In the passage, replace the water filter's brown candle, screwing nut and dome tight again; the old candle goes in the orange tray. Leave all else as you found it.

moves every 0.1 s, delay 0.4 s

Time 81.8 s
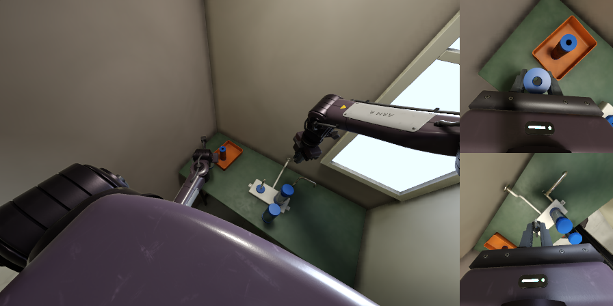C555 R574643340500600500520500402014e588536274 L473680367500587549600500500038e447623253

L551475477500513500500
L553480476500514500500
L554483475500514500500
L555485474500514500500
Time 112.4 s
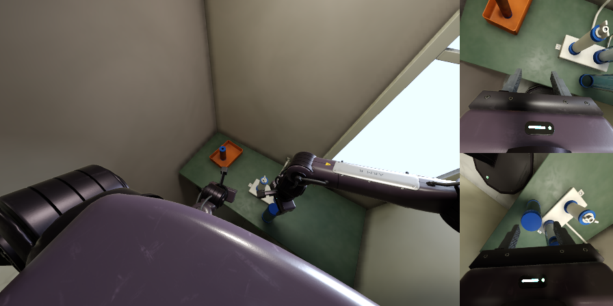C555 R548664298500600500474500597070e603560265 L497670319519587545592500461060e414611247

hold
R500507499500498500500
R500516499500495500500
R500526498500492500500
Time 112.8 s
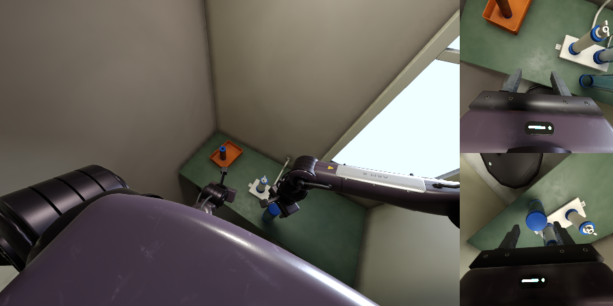C555 R548665296500600500459500591070e604558264 L497670319519587545592500461060e414611247

R500531499500490500500e491513505
R500528499500491500500e491511505
R500519499501494500460
R500510498501497500460
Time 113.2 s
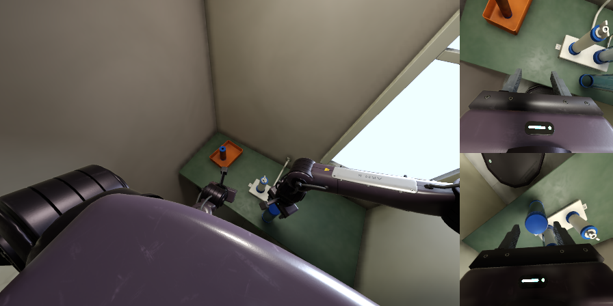C555 R548670296500600500454500589070e603560264 L497670319519587545592500461060e414611247

R501502499500499500460
hold
R500499499500500500460
R499499499500500500490
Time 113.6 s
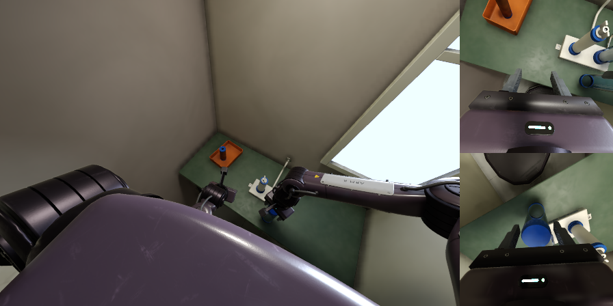C555 R549681295500600500444500583070e600566266 L497670319519587545592500461060e414611247

R499498499500500500490
R500491499500496500490
R500481499501490500500
R500468499501477500500
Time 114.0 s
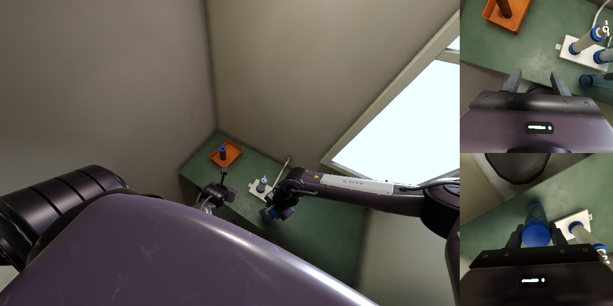C555 R549681296500600500443500582053e599566266 L497670319519587545592500461060e414611247

R500457499500463500500
R500449499499455500500e503454503
R500445499499452500500e502450499
R499445500500450500500e501451495
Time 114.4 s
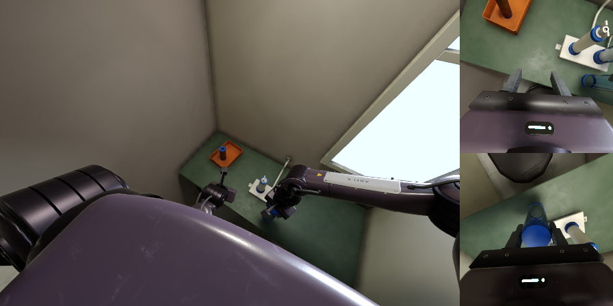C555 R548675295500600500434500575053e600563266 L497670319519587545592500461060e414611247

R499447501500450500500e498455493
R498457509500451500500e492464497
R496469520500452500500e486471503
R494482534500451500500
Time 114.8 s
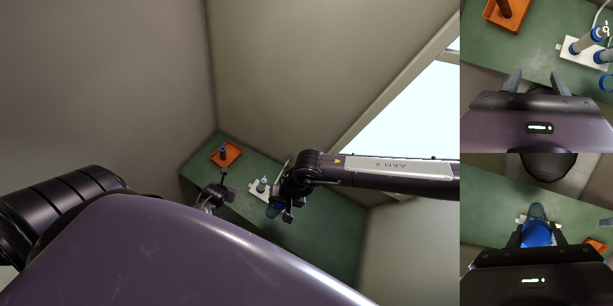C555 R549652296500600500401500515053e602544266 L497670319519587545592500461060e414611246

R492493545500451500500
R491499550500451500500
R491500549501452500500
R492500540501461500500
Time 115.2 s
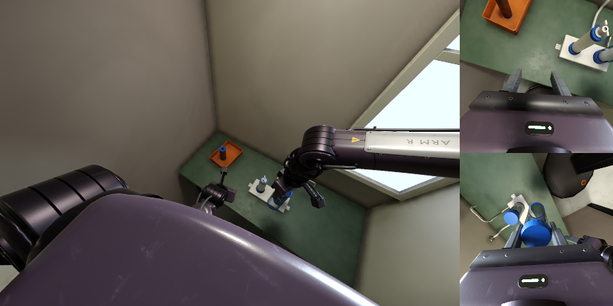C555 R547636303500600500418500443053e599527265 L497670320519587546592500461060e414612247

R495499528501472500500
R498499515501483500500
R500499507501491500500
hold
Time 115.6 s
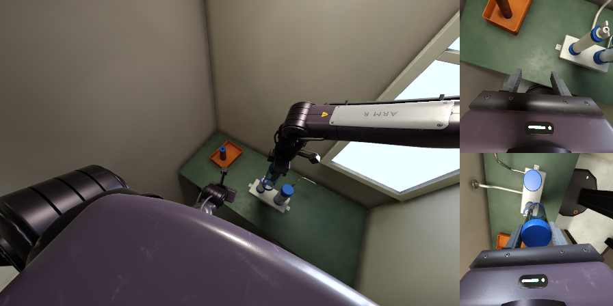C555 R544635323500600499476499403053e585524273 L497670319519587545592500461060e414611246

R500500499500499500500
hold
hold
hold
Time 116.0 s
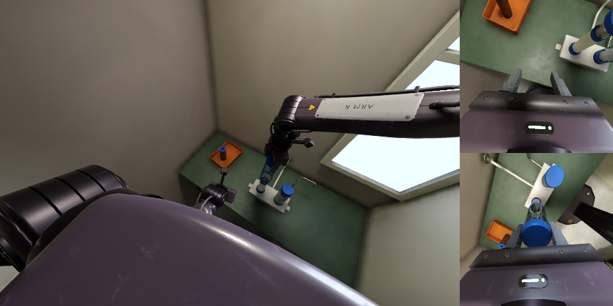C555 R543635331500600500499500400053e578524277 L497670319519587545592500461060e414611246

hold
R501499498
R502499498
hold
hold
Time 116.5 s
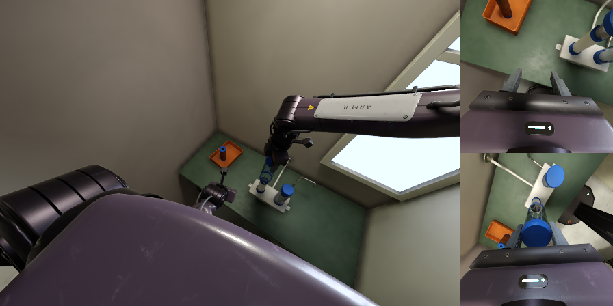C555 R543636331500600500499500400053e577524277 L497670319519587545592500461060e414611246

hold
R500506498500499500500
R500514499500498500500
R500517499500496500500
R500518499500494500500e502517504
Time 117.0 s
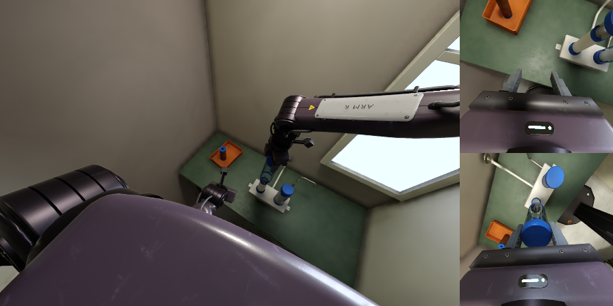C555 R543635331500600500499500400053e578524277 L497670319519587545592500461060e414611246

R500518498501493500500e505522504
R501518498501492500500e503521504
R501517498500490500500e498515504
R500516499500488500500e496513504
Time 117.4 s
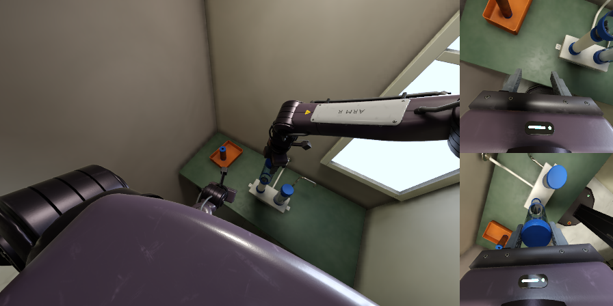C555 R543641331500600500502500400053e577527278 L497670319519587545592500461060e414611246

R500517499500486500500e496515504
R500520498500484500500e498515503
R500521498500483500500e497514503
R501520499501483500500
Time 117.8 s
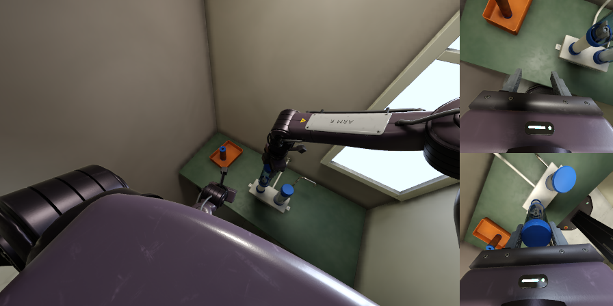C555 R543649331500600500515500401053e578535280 L497670319519587545592500461060e414611246

R501520498500484500500
R500519498500485500500
R500514499500488500500
R500510499500492500500
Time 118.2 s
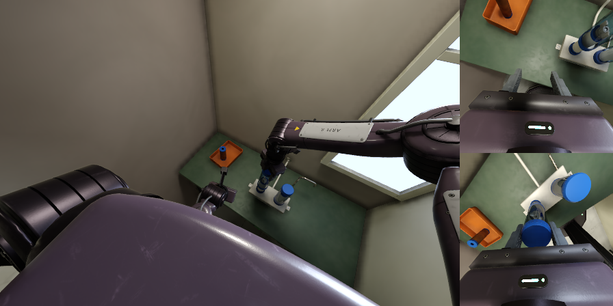C555 R543658331500600500538500408053e576541281 L497670319519587545592500461060e414611246

R500511498
R501512499501499500500
R501511499
R501508498500504500500
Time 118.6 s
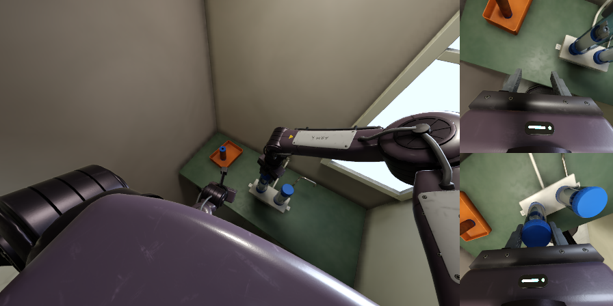C555 R543666331500600500558499418053e573545283 L497670319519587545592500461060e414611246

R500503498500523500500e501508500
R500502497500543500500
R500502497500553500500
R500502497500555500500
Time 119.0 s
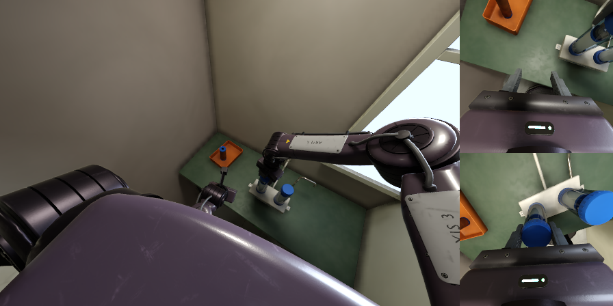C555 R543671331500600500561500421053e571549283 L497670319519587545592500461060e414611246

R500501497500555500500
R500501497500555501500
R500501497500555501500
R500501497500555500500
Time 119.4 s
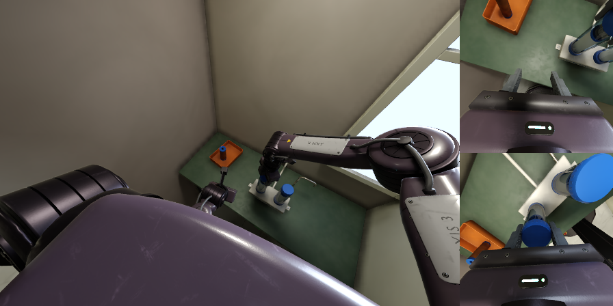C555 R543672331500600500511500401053e574553282 L497670319519587545592500461060e414611247

R500501497500555500500
R500501497500555500500
R500501497500555500500
R500501498500555500500
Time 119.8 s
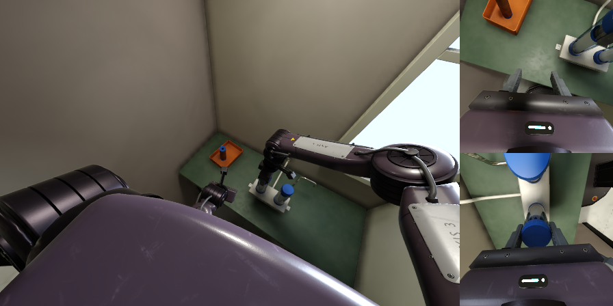C555 R543672331500600500434500425053e578561280 L497670319519587545592500461060e414611246

R500501498500555500500
R501501497500555500500
R501501497500555500500
R501500497500555500500
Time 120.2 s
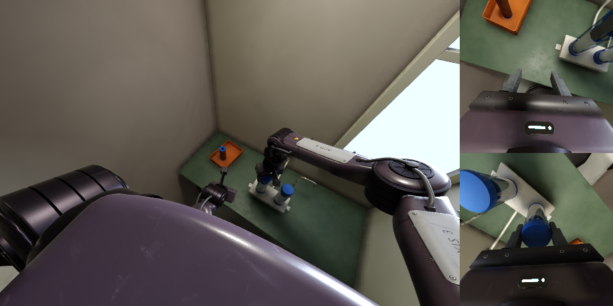C555 R543672331500600500400500497053e581568277 L497670319519587545592500461060e414611246

R501500497500555500500
R501500497500555500500e498510496
R501500497500555500500
R501500497500556500500
